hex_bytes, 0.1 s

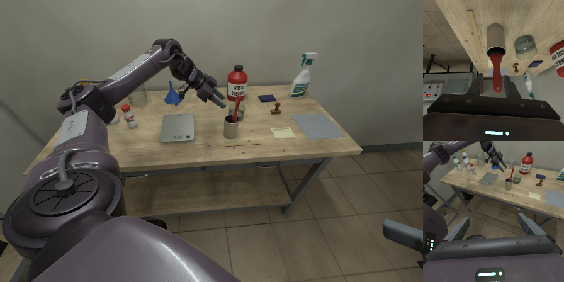R 250 197 90, -43 60 68, 84 -1 54, 110. L 45 389 619, 72 69 8, -2 -9 100, 46. Camera 596, 0 71 70, 100 0 0

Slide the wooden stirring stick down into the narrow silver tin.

8008008008008008000008307AD81481180C9C1960
